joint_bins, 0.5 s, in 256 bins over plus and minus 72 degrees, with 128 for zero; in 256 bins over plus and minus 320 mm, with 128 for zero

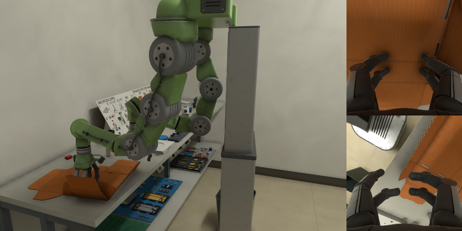R joints -12 -21 24 109 122 146 103, 350 -138 73, 1 0 -100, 86 52 1, 52, tips 18 -51 149, 18 17 127, -18 17 127, -18 -17 127. L joints -18 18 3 77 139 119 69, 509 56 16, 2 0 -100, -2 100 0, 69, tips 18 43 146, 18 -42 145, -18 -42 145, -18 44 145. Torso joints 740. Base. Camera -128 992 596, 25 -94 -25, -97 -25 -2

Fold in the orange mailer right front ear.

128 129 127 128 129 127 129 144 128 130 128 128 127 128 128 127 128 128 129 128 128 128 128 128 128 128 128 148 128 128 128 128 128 128 128 128 128 128 128 128 128 128 128 128
